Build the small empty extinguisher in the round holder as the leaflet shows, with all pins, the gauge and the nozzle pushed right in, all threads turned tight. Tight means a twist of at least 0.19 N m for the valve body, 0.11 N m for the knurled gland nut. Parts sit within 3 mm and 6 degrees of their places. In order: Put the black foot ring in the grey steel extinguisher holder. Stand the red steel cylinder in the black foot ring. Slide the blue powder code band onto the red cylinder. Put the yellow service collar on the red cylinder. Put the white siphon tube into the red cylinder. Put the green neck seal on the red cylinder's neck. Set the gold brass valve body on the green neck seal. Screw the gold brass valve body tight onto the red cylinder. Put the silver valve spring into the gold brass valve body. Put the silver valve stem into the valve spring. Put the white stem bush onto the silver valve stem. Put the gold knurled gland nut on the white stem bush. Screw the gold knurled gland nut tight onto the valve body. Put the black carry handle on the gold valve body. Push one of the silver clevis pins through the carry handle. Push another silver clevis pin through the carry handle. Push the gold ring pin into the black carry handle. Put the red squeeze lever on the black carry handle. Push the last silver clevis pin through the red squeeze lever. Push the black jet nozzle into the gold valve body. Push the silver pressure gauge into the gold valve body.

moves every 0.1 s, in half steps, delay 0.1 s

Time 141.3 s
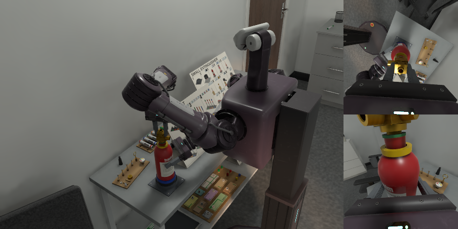C533 R473737516413535466464500593083e574689601 L475701517500600500413500549032e471608445

L503498498501608502500e503498505
L503498498501608502500e493508504
L502498499500610500500
L502498499500610500500
L503498501501604502500e517482506
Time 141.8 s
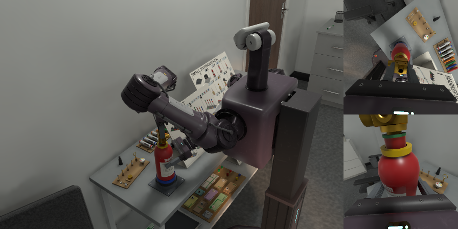C533 R473737516413535466464500593083e574689601 L475701517500600500498500600032e472607444

L505500502501578502500e554446513
L504500500501550502500e599414525
L503498498501526502500e586434522
L502498499
L500498500500502500500
